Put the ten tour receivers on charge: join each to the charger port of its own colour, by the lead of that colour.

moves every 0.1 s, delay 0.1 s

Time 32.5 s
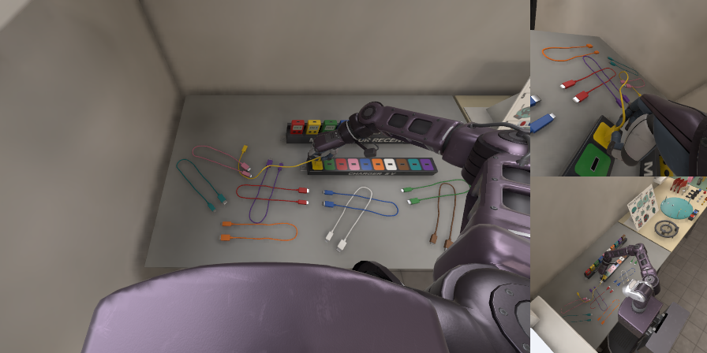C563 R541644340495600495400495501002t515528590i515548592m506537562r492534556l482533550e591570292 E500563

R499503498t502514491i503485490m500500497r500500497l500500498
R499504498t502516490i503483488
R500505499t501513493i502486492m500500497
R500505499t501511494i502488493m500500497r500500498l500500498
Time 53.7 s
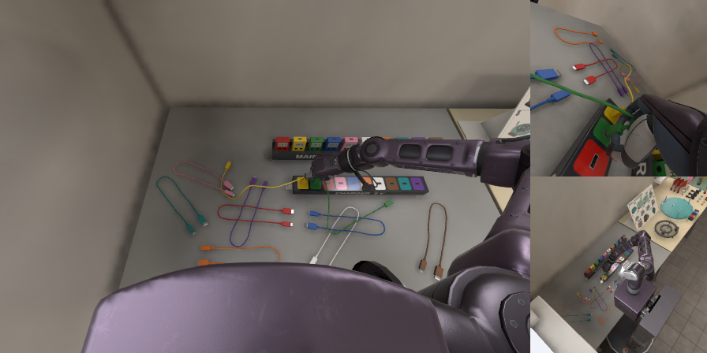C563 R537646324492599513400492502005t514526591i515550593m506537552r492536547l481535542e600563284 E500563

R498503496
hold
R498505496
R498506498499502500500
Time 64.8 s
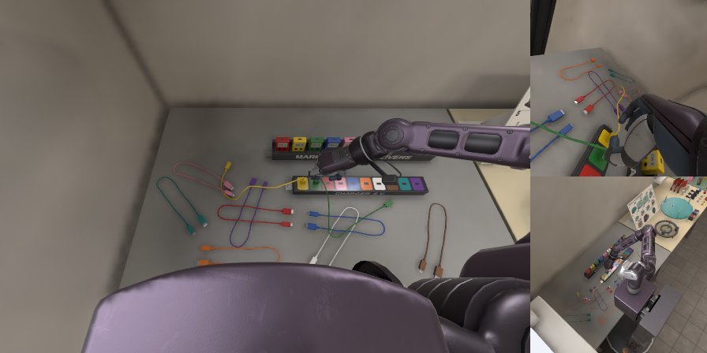C563 R536627315495600500400495501013t514522591i514557592m506537562r492534555l482533550e604551280 E500563

R475528529497500500500t500503499i500497499m500500499r500500499l500500499
R483526515t500499500i500499500m500500501r500500501l500500501e480516521
R493521501500500500500t500503500i500497499m500500499r500500499l500500499
R499516493t500501501i500500501m500500501r500500501l500500501
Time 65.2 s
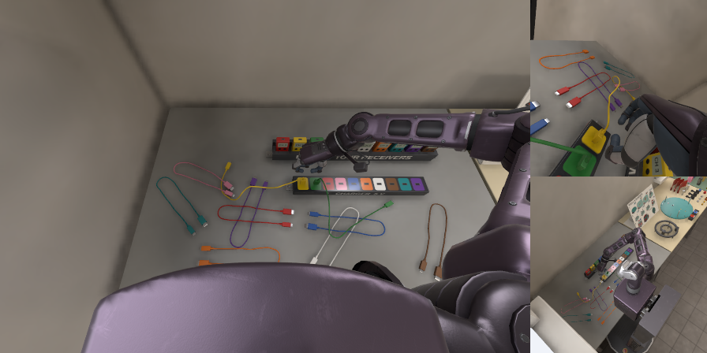C563 R528637324495600495400495501009t514524590i515554591m505537562r492534555l482533550e594558292 E500563

R500514491t500501500i500498500m500499500l501500500
R499511494t500499500i500501500m500500501
R499507497t501500500
Rt500500501i500501500
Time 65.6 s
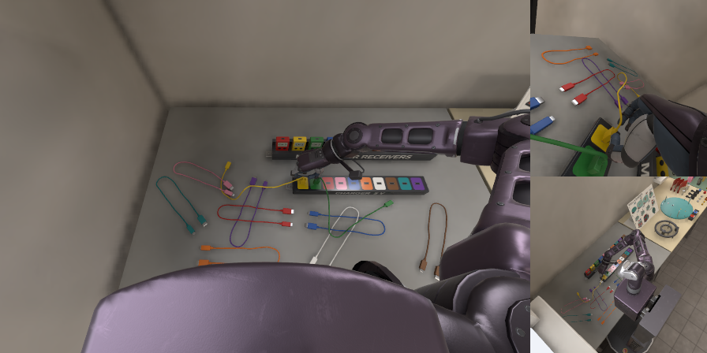C563 R528642322495600495400495501008t514524590i515553591m505536562r492534555l482533550e593561292 E500563

hold
hold
R499500500t500505500i500496501
R499501500
Ri500495500
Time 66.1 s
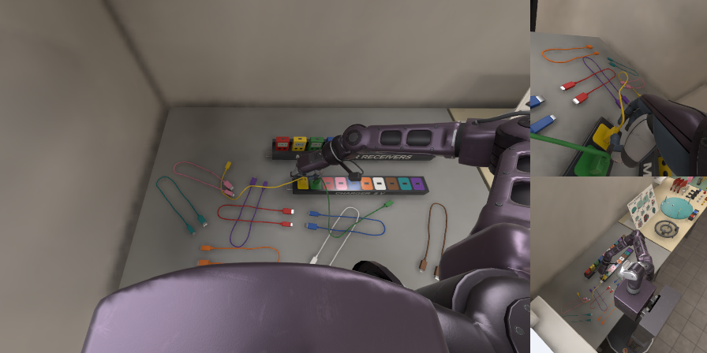C563 R528643322495600495400495501007t514525591i515554592m505537563r492534556l483533550e593561292 E500563

Ri501496500
R499501499
R499503499t500502500i500498500
R500502500t501503497i501494497m500500499r500500499l500500499
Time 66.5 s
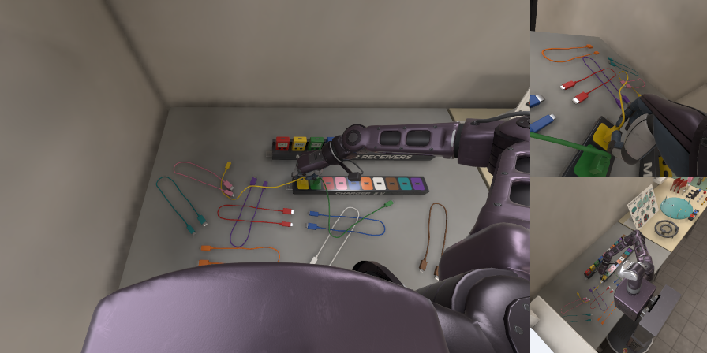C563 R528644322495600495400495501000t515530591i516548592m505537563r492534556l483533550e593562292 E500563

Rt501509494i502489493m500500497r500500497l500500498
R500502500t502512493i503487492
R499503499t501511495i502489494m500500497l500500498
R499505499t501508496i502491495m500500497r500500498l501500498
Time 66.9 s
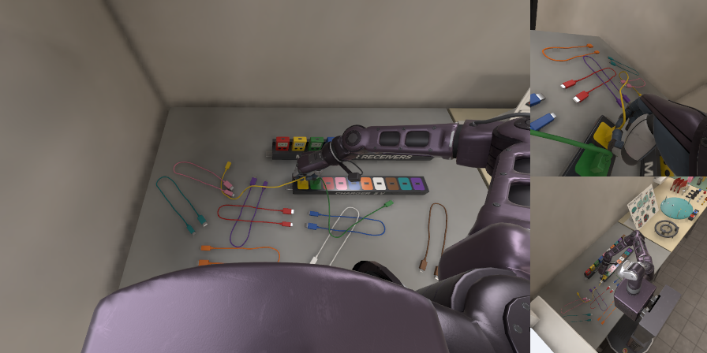C563 R528644322495600495400495501000t515531589i516546591m505537560r492534553l482533548e593562292 E500563

R500507500r500500498
Rt501507497i502492496m500500497r500500498l500500498
Rr500500498l500500498
Rm500500497r500500498
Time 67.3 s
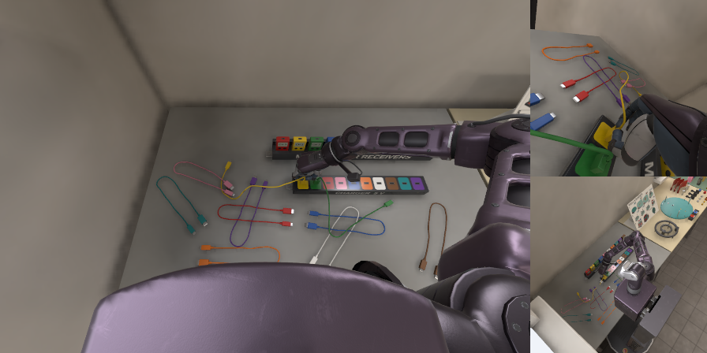C563 R528645323495600495400495501000t515531589i516546591m505537557r492534551l483533546e593563293 E500563

Rr500500498l500501498
hold
R500504499t499506498l500500499
R500502499t499500500i498499499m500500503r500500502l501499502
R500500499t499493502i496508500m500500505r500500505l500499503
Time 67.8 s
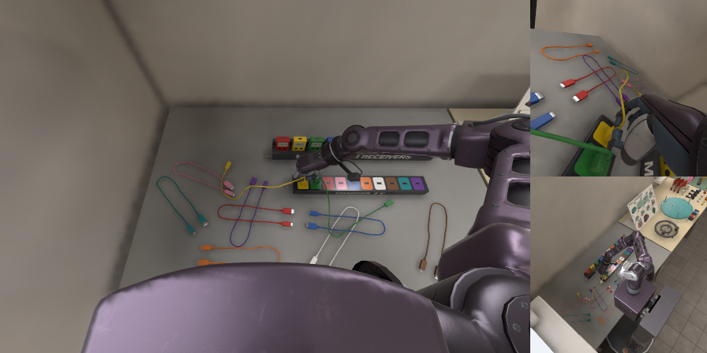C563 R528645323495600495400495501000t516531589i519546591m505537554r492534549l482534544e593563293 E500563

R500499499t499491502i496511501m500500505l500499505
R500498500t499490502i497512501m500500505l500500504
R499497499t499492502i498506501m500500504r500500502
R499495499t500493501i500501500r500500502
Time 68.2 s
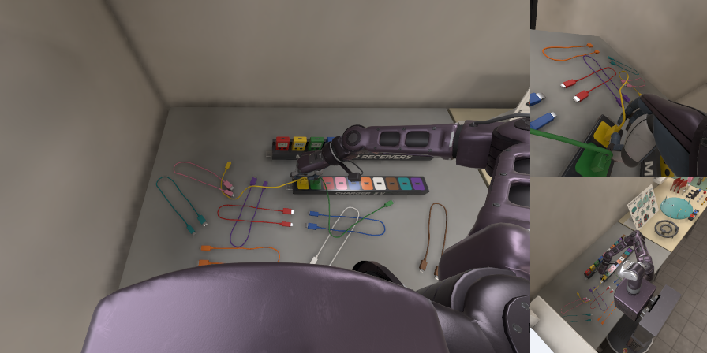C563 R528644322495600495400495501009t514524590i515556591m505537560r492534553l482532549e593562292 E500563

R500495499i500499500l500500501
R500490499
R499483500e503487500
R498474497e506479498
